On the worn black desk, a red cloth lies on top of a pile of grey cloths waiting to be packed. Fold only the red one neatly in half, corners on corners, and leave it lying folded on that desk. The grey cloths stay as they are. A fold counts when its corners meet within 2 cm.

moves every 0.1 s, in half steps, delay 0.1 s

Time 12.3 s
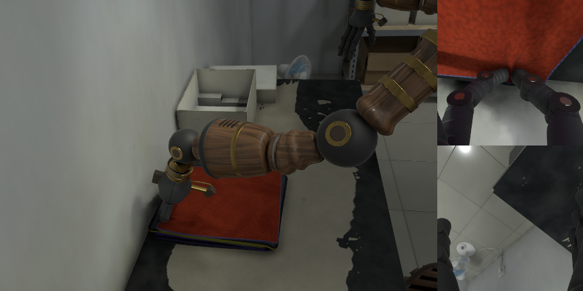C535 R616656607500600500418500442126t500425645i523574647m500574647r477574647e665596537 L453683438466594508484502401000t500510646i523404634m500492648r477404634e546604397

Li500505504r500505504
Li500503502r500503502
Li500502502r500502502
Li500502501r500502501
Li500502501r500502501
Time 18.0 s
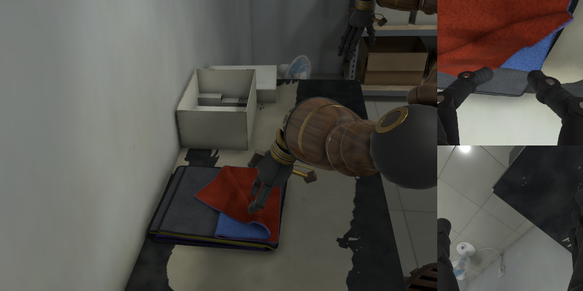C535 R616656607500600500418500442126t500425645i523574647m500574647r477574647e665596537 L506665432464593507485501401036t500528645i523401632m500474647r477398630e550576353

L462486543497496466500
L462496543499494468500i500496497
L458504543499490468500
L456508545499488470500
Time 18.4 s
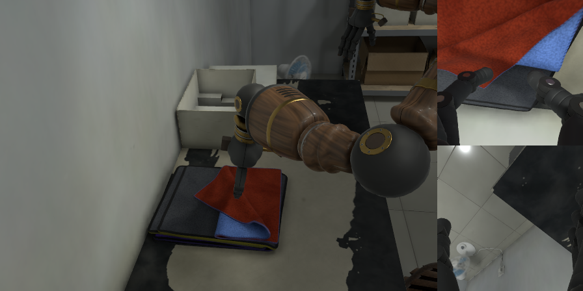C535 R616656607500600500418500442126t500425645i523574647m500574647r477574647e665596537 L497663441489599504491503400036t500528645i523399630m500474647r477398630e550594368

L454514546499488470500i500499499
L452518544498488472500
L454522540498488474500
L459524535498490478500
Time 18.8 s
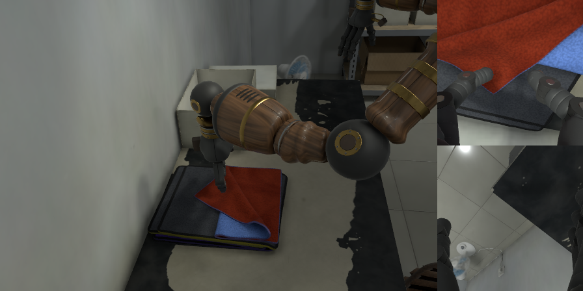C535 R616656607500600500418500442126t500425645i523574647m500574647r477574647e665596537 L488667450509600504499504400036t500528645i523397629m500474647r477398630e548603388

L474516522499494486500
hold
hold
L500498496
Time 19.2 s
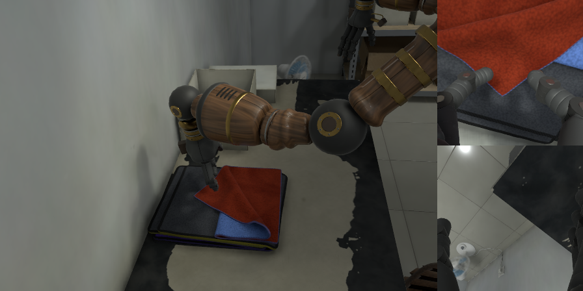C535 R616656607500600500418500442126t500425645i523574647m500574647r477574647e665596537 L484670454518598504503503400036t500528645i523397629m500474647r477398630e545603404

hold
hold
L481514506t500499500m500502500
L467526511t500495499i500503503m500508498r500501501
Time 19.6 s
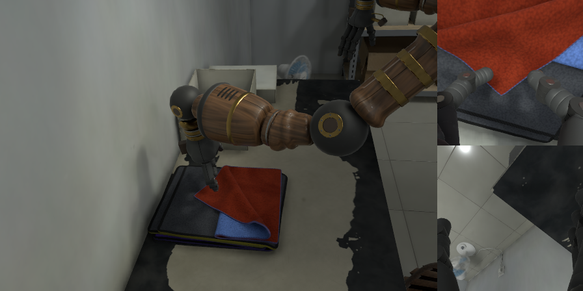C535 R616656607500600500418500442126t500425645i523574647m500574647r477574647e665596537 L482671454518598504503503400036t500528645i523397629m500475647r477398630e544603407

L467534511498502498500t500498500i500501500m500503500r500499499
L473538510498502498500t500500501i500500499m500498500
L486538505t500501501m500496501
L494534501500500500500t500501500i500498498
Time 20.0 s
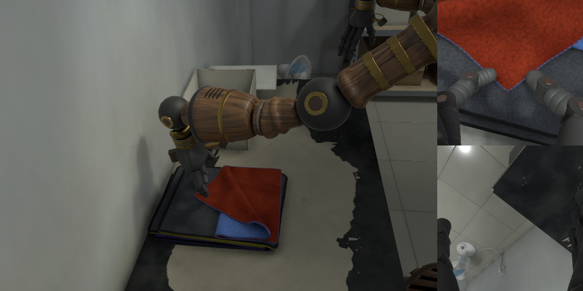C535 R616656607500600500418500442126t500425645i523574647m500574647r477574647e665596537 L477679456520598503502502400033t500526645i523401633m500476646r477399630e541598420

L498526500i500498498
L500518500r500498498
hold
Li500495495
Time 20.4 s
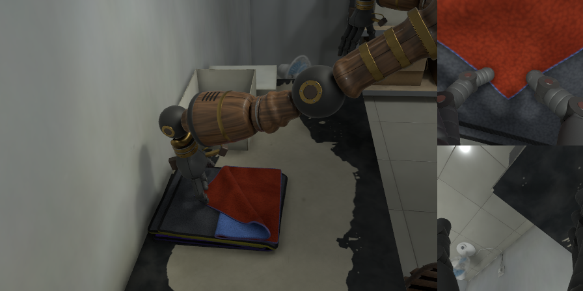C535 R616656607500600500418500442126t500425645i523574647m500574647r477574647e665596537 L477683456520598503502503400033t500526645i523403634m500475647r477399631e539596424

L502500498t500496500m500504500
Lm500505500
Lt500496500m500505500r500498498
L500500500t500495500m500505500
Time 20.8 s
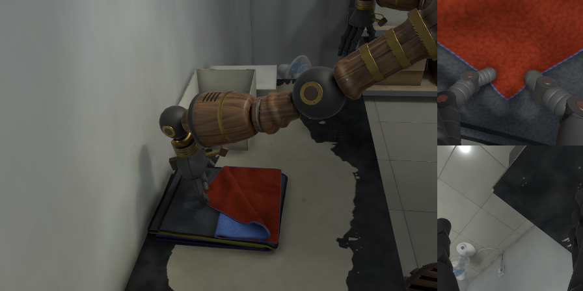C535 R616656607500600500418500442126t500425645i523574647m500574647r477574647e665596537 L477683456520598503502502400027t500524645i523402633m500479647r477399631e540596424

Lm500505500
Lt500495500m500505500
Lt500495500m500506500
Lt500495500m500506500
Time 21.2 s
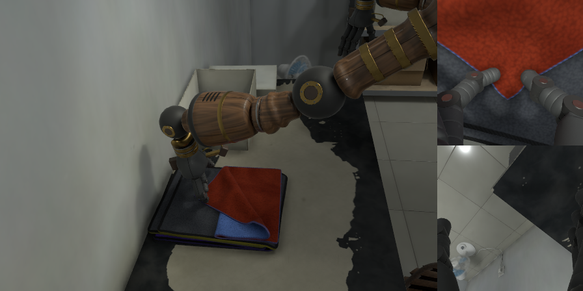C535 R616656607500600500418500442126t500425645i523574647m500574647r477574647e665596537 L477683456520598503502502400019t500520645i523402633m500483647r477399631e540596424

Lt500495500m500506500
Lt500495500m500507499
Lt500495500m500507499
Lt500495500m500507499
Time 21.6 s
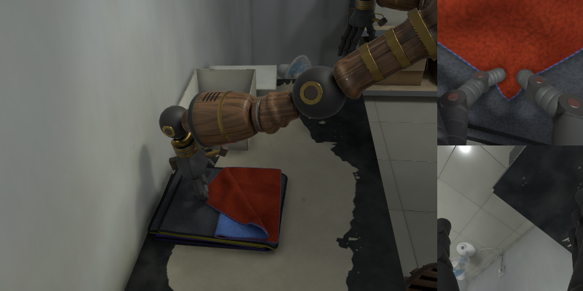C535 R616656607500600500418500442126t500425645i523574647m500574647r477574647e665596537 L477683456520598503502502400008t500515645i523402633m500489647r477399631e540596424

Lt500495500m500506500
Lt500494500m500506500
Lt500494500m500506500r500498498
Lt500494499m500507499
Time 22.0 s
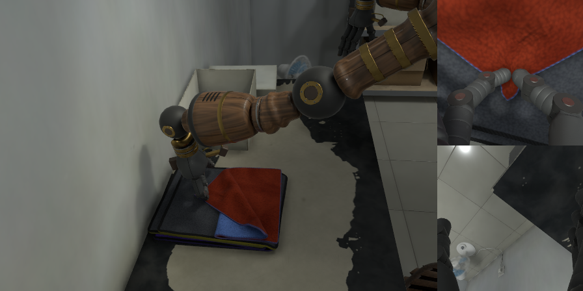C535 R616656607500600500418500442126t500425645i523574647m500574647r477574647e665596537 L477683456520598503502502400000t500510646i523402633m500494648r477400631e540596424

Lt500493499
Lt500495499m500504498
Lt500490496i500497497m500517492r500499499
Lt500482490i500499499m500530482r500502501
Lt500476485i500503502m500538473r500505504
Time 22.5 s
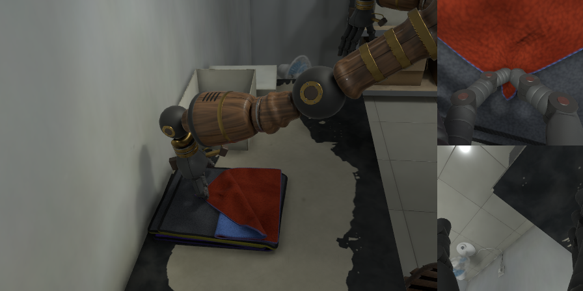C535 R616656607500600500418500442126t500425645i523574647m500574647r477574647e665596537 L477683456520598503502502400000t500507646i523403634m500495648r477401632e540596424

Li500504503r500506504
Li500504503r500504503
Li500502501r500502502
Li500501500
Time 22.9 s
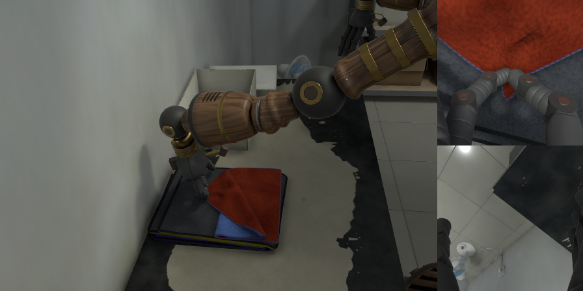C535 R616656607500600500418500442126t500425645i523574647m500574647r477574647e665596537 L477683456520598503502502400000t500506645i523410640m500495648r477411640e540596424

L500498500r500501500
L500488500
L502474500i500496498r500503502
L508466505r500505503
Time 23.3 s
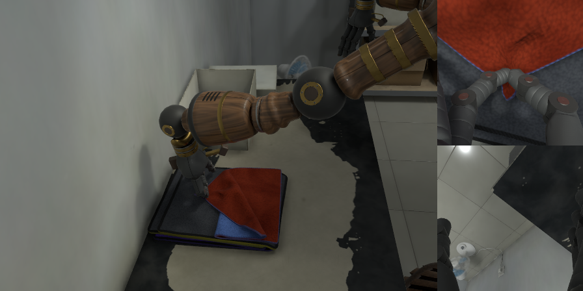C535 R616656607500600500418500442126t500425645i523574647m500574647r477574647e665596537 L477682456520598503503502400000t500506644i523415643m500495648r477412640e540598422

L515464507m500538473
L512476505r500502501
Li500501500r500502501
Lt500499500i500498498m500502498r500499499
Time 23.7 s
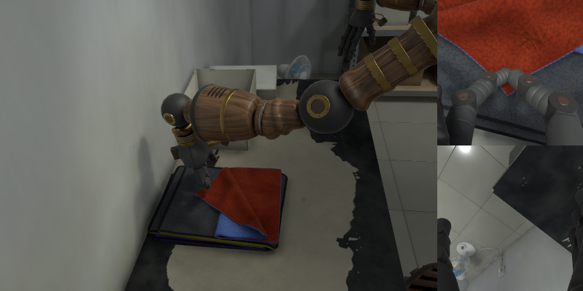C535 R616656607500600500418500442126t500425645i523574647m500574647r477574647e665596537 L479676457519598503502502400000t500506644i523411640m500495648r477416643e542600417

Li500495496r500493495
Lt500497499i500493495m500507496r500488492
Lt500489495i500502501m500519490r500497498
Lt500491496i500507504m500516492r500507504
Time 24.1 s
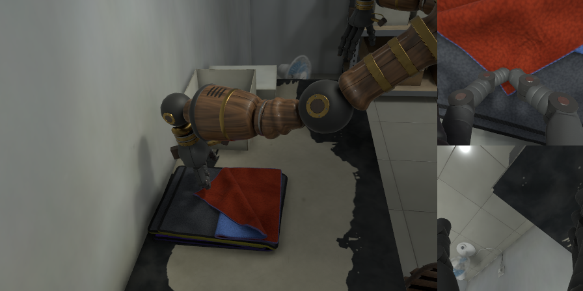C535 R616656607500600500418500442126t500425645i523574647m500574647r477574647e665596537 L479676457520598503502502400000t500507645i523407637m500493648r477409638e542600417

Lt500495497i500507504m500510495r500507504
Lt500499499i500507504m500504498r500507504
Li500499500r500498499
Li500495497m500506497r500494496
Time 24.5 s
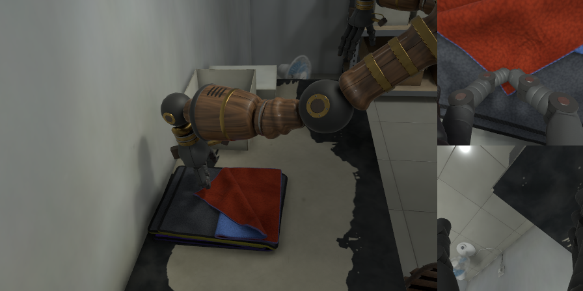C535 R616656607500600500418500442126t500425645i523574647m500574647r477574647e665596537 L479676457520598503502502400000t500507645i523416642m500493648r477416642e542600417

Lt500498498i500494496r500493496
hold
Lt500502499i500496497m500501498r500496498
Lt500513501i500492495m500489500r500493495
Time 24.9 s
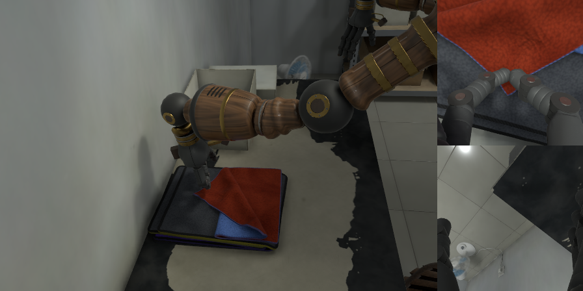C535 R616656607500600500418500442126t500425645i523574647m500574647r477574647e665596537 L479676457520598503502502400000t500508644i523410638m500494647r477409638e542600417

Lt500519500i500489492m500479500r500490492
Lt500520500i500491493m500480500r500491493
Lt500513500r500494495
hold
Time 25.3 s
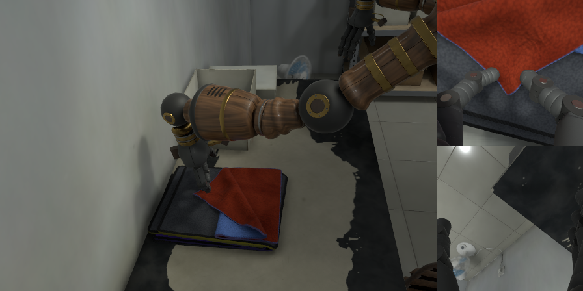C535 R616656607500600500418500442126t500425645i523574647m500574647r477574647e665596537 L479676457520598503502502400032t500525645i523399630m500475647r477398630e542600417

Lm500498500
Lt500501500
Lr500498498
Lt500499500m500501500
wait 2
L504514502500506500500
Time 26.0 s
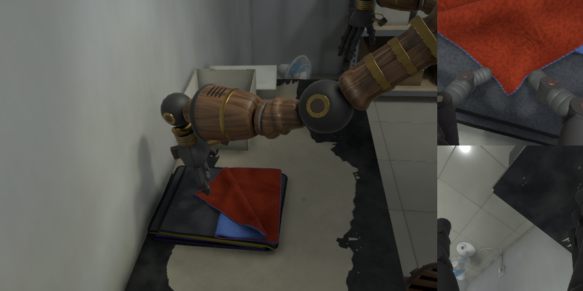C535 R616656607500600500418500442126t500425645i523574647m500574647r477574647e665596537 L479676457520598503502502400038t500529645i523398629m500473647r477399631e542600417

L503528506500512500500
L501530506
L502526502500504500500
L500520500
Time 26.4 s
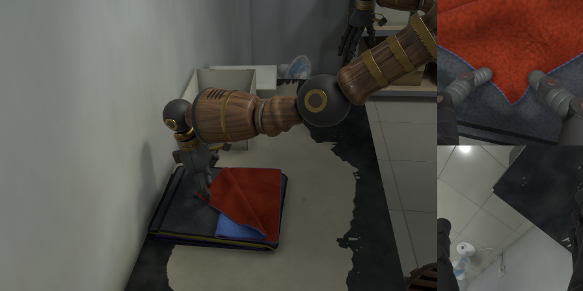C535 R616656607500600500418500442126t500425645i523574647m500574647r477574647e665596537 L479682458520598502496503400038t500529645i523398629m500473647r477399631e542599422

L500514498
hold
L502502500
Lt500496500m500504500r500498498
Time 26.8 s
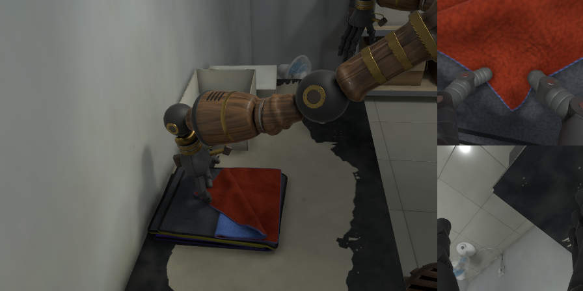C535 R616656607500600500418500442126t500425645i523574647m500574647r477574647e665596537 L479684458520598502496503400037t500528645i523398629m500473647r477399631e541598424

L500502500t500495500m500505500
hold
Lt500495500m500505500
Lt500495500m500505500
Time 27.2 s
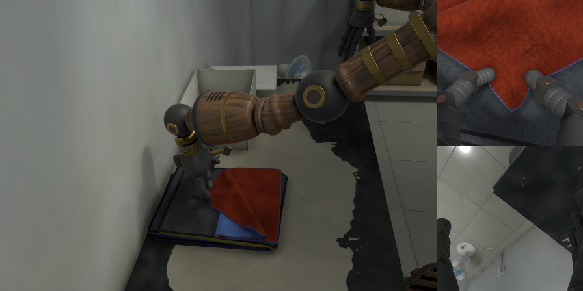C535 R616656607500600500418500442126t500425645i523574647m500574647r477574647e665596537 L479684458520598502496502400030t500525645i523398629m500477647r477400631e541598424

Lt500495500m500505500
Lt500495500m500506500
Lt500494500m500506500
Lt500494500m500506500
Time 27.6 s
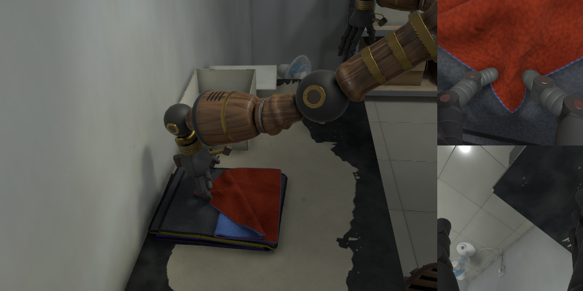C535 R616656607500600500418500442126t500425645i523574647m500574647r477574647e665596537 L479684458520598502496502400022t500521646i523398629m500481647r477400631e541598424

Lt500494499m500507499
Lt500493499m500507499
Lt500494499m500507499
Lt500494499m500507499
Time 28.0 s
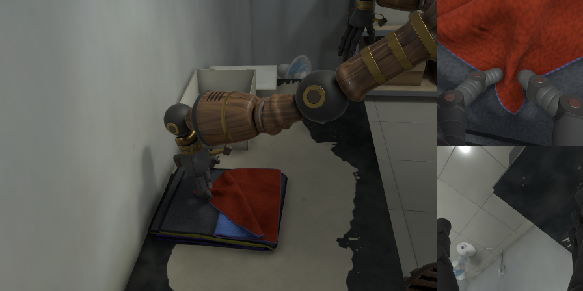C535 R616656607500600500418500442126t500425645i523574647m500574647r477574647e665596537 L479684458520598502496502400013t500516645i523398629m500485647r477400631e541598424

Lt500495500m500507499
Lt500495500m500507499
Lt500495500m500507499
Lt500494499m500507499
Lt500498499m500503499
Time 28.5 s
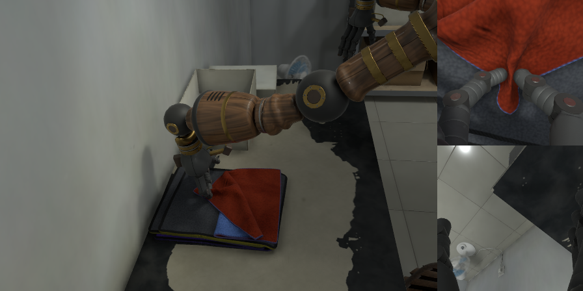C535 R616656607500600500418500442126t500425645i523574647m500574647r477574647e665596537 L479684458520598502496502400005t500512646i523398629m500490648r477400631e541598424

Lt500489495i500502502m500517492r500499499
Lt500480490i500505504m500529483r500502502
Lt500474486i500506505m500537476r500505504
Li500506505r500507505
Li500506505r500507505
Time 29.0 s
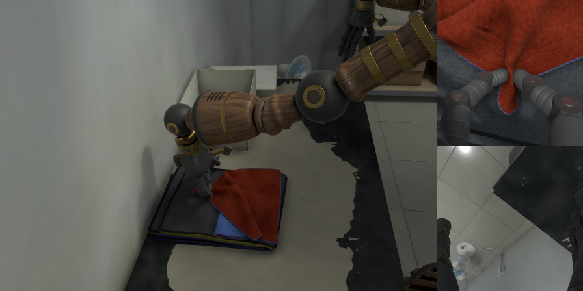C535 R616656607500600500418500442126t500425645i523574647m500574647r477574647e665596537 L479684458520598502496502400001t500511645i523403634m500491647r477405636e541598424

Li500506505r500507505
Li500507505r500507504
Li500504503r500506504
Lt500476487m500536477r500503502
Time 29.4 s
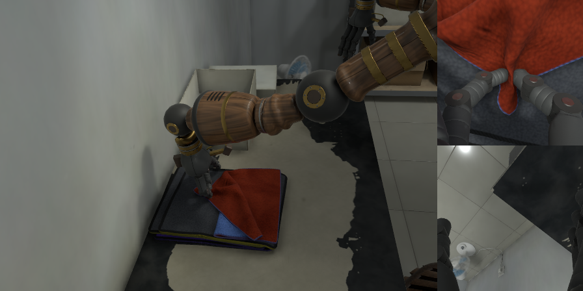C535 R616656607500600500418500442126t500425645i523574647m500574647r477574647e665596537 L479684458520598502496502400001t500511645i523410639m500491647r477413641e541598424

Lt500484491i500497498m500526484r500497498
Lt500500497i500495496m500505495r500490493
Lt500511500i500489491m500490500r500489492
Lt500512500m500486500r500489492
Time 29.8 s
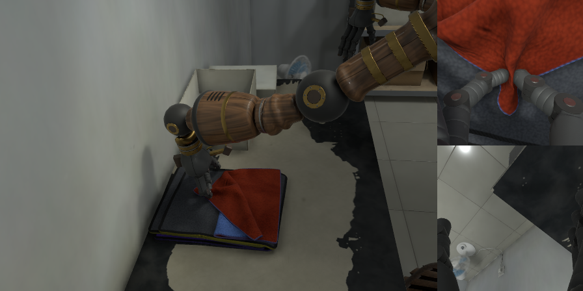C535 R616656607500600500418500442126t500425645i523574647m500574647r477574647e665596537 L479684458520598502496502400005t500513644i523407637m500490645r477406636e541598424

Lt500513501i500490492m500485501r500491493
Lt500510501i500494495m500488501
Lt500508501m500492501
Lt500506501i500497497
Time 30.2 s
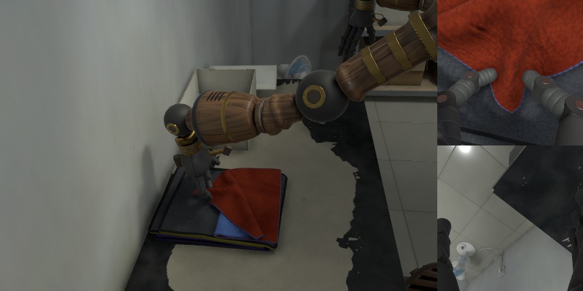C535 R616656607500600500418500442126t500425645i523574647m500574647r477574647e665596537 L479684458520598502496502400029t500524645i523399631m500477646r477398630e541598424

Lt500498500i500499499m500503500
Lt500490498i500501501m500514497r500502502
Lt500484495i500504503m500523492r500505504
Lt500483494i500506505m500524490r500508506
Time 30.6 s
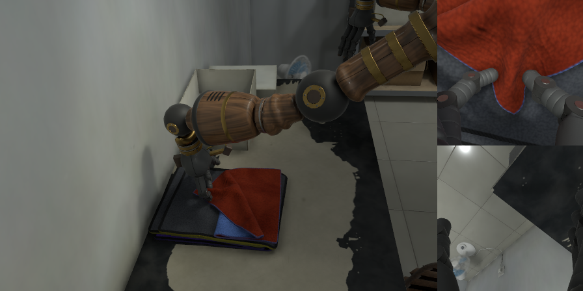C535 R616656607500600500418500442126t500425645i523574647m500574647r477574647e665596537 L479684458520598502496502400019t500520644i523400632m500483645r477399631e541598424

Lt500489497i500507505m500512496r500507505
Lt500495500i500506505m500502501r500507505
Lt500502502i500507505m500493504r500507504
Lt500503502i500503502m500491504r500506504
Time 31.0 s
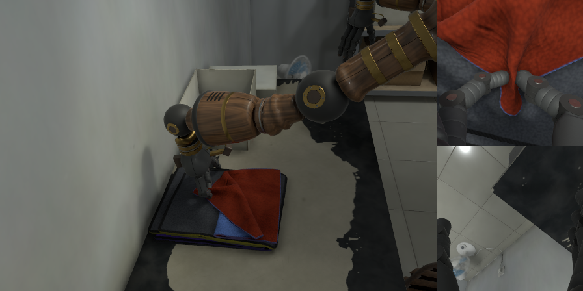C535 R616656607500600500418500442126t500425645i523574647m500574647r477574647e665596537 L479684458520598502496502400005t500514643i523409638m500491643r477410638e541598424

Li500496497m500493503r500498499
Li500493495r500493495
Lt500501501i500493494r500491494
Lt500501501i500495496r500493495
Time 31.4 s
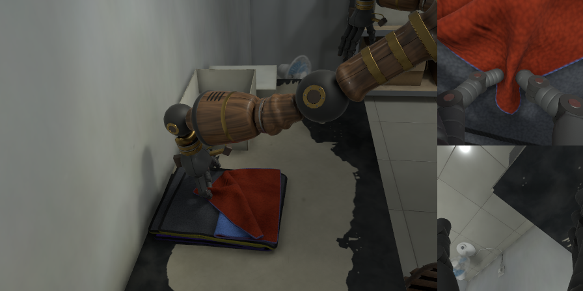C535 R616656607500600500418500442126t500425645i523574647m500574647r477574647e665596537 L479684458520598502496502400012t500515644i523404635m500486646r477405636e541598424

Lt500506501i500496497m500494501r500495496
Lt500513501m500488501r500496497
Lt500516501m500484501r500496496
Lt500515500i500496496m500486500
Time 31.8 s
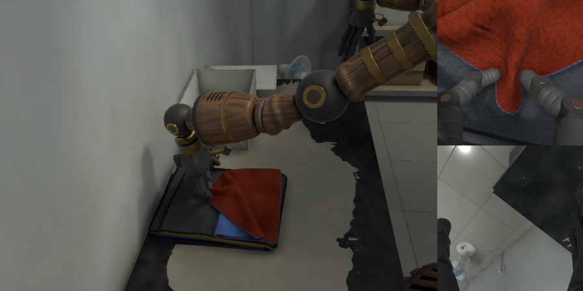C535 R616656607500600500418500442126t500425645i523574647m500574647r477574647e665596537 L479684458520598502496502400028t500523645i523401632m500477646r477400632e541598424

Lt500513500m500489500
Lt500511499m500492500
Lm500493500r500499499
Lt500506500
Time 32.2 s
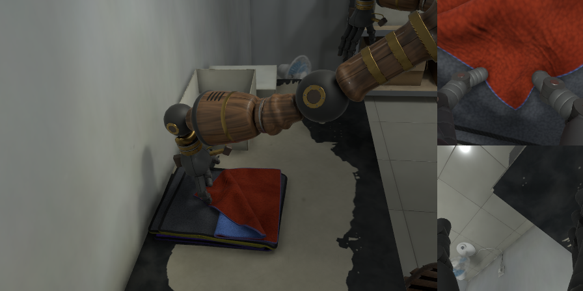C535 R616656607500600500418500442126t500425645i523574647m500574647r477574647e665596537 L479684458520598502496502400050t500535644i523398629m500467646r477398629e541598424

Lt500498500i500500501m500504500r500500501
Lt500490499i500503503m500515498r500503503
Lt500482497i500506505m500526494r500506505
Lt500480495i500508507m500528491r500506505
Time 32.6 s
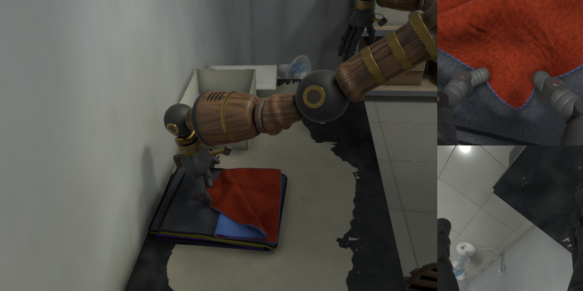C535 R616656607500600500418500442126t500425645i523574647m500574647r477574647e665596537 L479684458520598502496502400032t500528644i523401633m500479644r477400632e541598424

Lt500487497i500507505m500514496r500506505
Lt500493500i500505503m500502501r500506505
Lt500498502i500504503m500495504r500507505
Lt500500502i500506504m500495504r500507505
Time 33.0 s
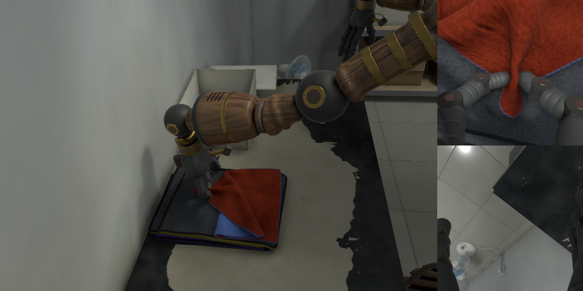C535 R616656607500600500418500442126t500425645i523574647m500574647r477574647e665596537 L479684458520598502496502400008t500517642i523409639m500491642r477407637e541598424

Li500504503m500496503r500504503
Lt500500501i500499499m500496502r500501501
Lt500501501i500495496r500496497
Lm500497501r500495496
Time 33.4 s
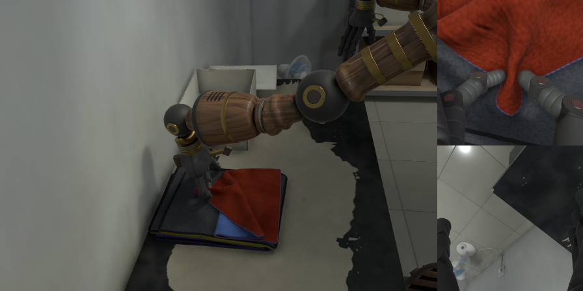C535 R616656607500600500418500442126t500425645i523574647m500574647r477574647e665596537 L479684458520598502496502400012t500517643i523412641m500487644r477410640e541598424

Lt500502501i500492495m500496501r500492494
Lt500507501i500486489m500490502r500493495
Lt500511501i500487490m500487502r500488490
Lt500512501m500487501r500492493
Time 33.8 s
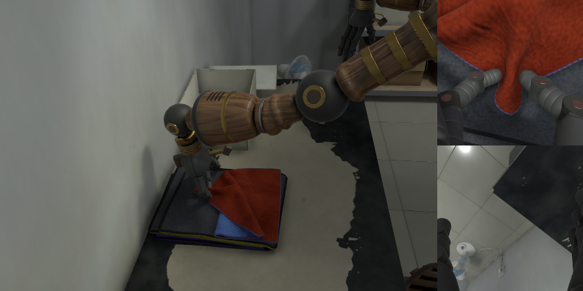C535 R616656607500600500418500442126t500425645i523574647m500574647r477574647e665596537 L479684458520598502496502400023t500521644i523403634m500480646r477403634e541598424

Lt500511501i500494494m500489501r500496497
Lt500508501i500497497m500492501r500496497
Lt500507501i500497498r500498498
Lt500507501i500497498m500495501
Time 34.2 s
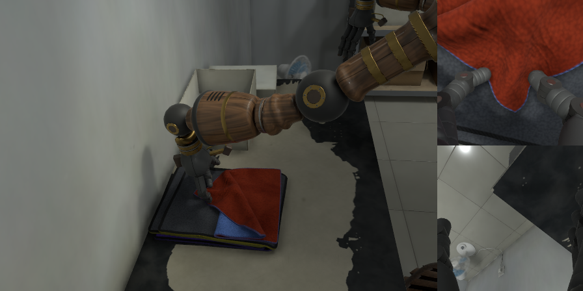C535 R616656607500600500418500442126t500425645i523574647m500574647r477574647e665596537 L479684458520598502496502400040t500529645i523400632m500471646r477398630e541598424

L500496498r500498498
L500494498t500497500m500503500r500498498
Lt500495500m500505500
Lm500506500
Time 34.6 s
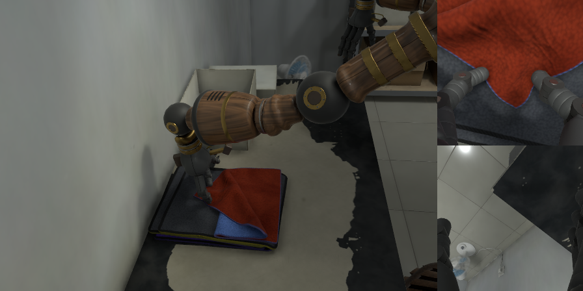C535 R616656607500600500418500442126t500425645i523574647m500574647r477574647e665596537 L479683458520598502496502400042t500531645i523399631m500471647r477400631e541599423

Lt500495500m500506500
Lt500494500m500506500
Lm500506500
Lt500494500m500506500
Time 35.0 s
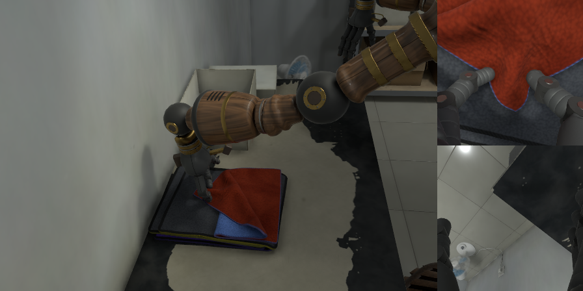C535 R616656607500600500418500442126t500425645i523574647m500574647r477574647e665596537 L479683458520598502496502400030t500525645i523399631m500477647r477400632e541599423

Lt500494500m500506500
Lt500494500m500506500
Lt500494499m500507499
Lt500494499m500507499
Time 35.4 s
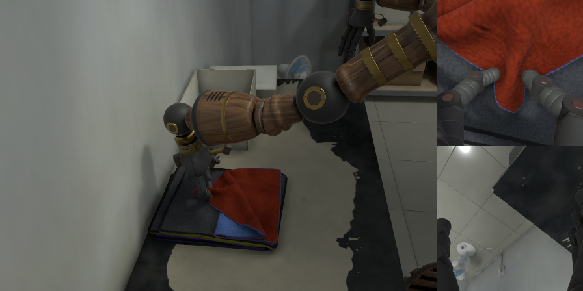C535 R616656607500600500418500442126t500425645i523574647m500574647r477574647e665596537 L479683458520598502496502400018t500520645i523399631m500484647r477400632e541599423

Lt500494499m500506499
Lt500495500m500506500
Lt500495500m500505500
Lt500495500m500505500
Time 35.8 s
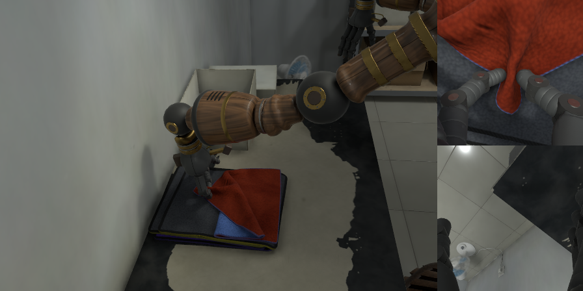C535 R616656607500600500418500442126t500425645i523574647m500574647r477574647e665596537 L479683458520598502496502400009t500515645i523399631m500489647r477400632e541599423

Lt500495500m500506499
Lt500495500m500507499
Lt500494500m500507499
Lt500493499m500508499
Lt500490496i500499499m500515493r500498498
Lt500481491i500502502m500529484r500501501
